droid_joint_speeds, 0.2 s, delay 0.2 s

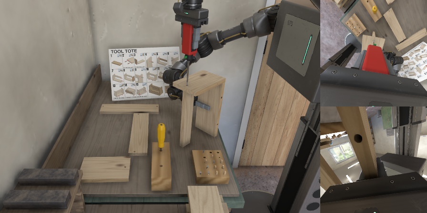R joints 62 29 -99 69 -66 75 -7, 379 -123 158, -64 77 0, -77 -64 0, 18. L joints 135 -7 -117 79 -66 51 33, 507 -21 481, -1 -1 -100, 60 -80 0, 42. Torso joints 836. Base. Camera 663 853 741, -5 -86 -51, -100 6 1

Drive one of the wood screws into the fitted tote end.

[0.02, -0.02, -0.04, -0.03, 0.01, 0.03, -0.01, 1.00, -0.05, 0.00, -0.01, 0.00, 0.02, -0.05, 0.00, 0.71, -0.001, 0.000, 0.000, 0.00]
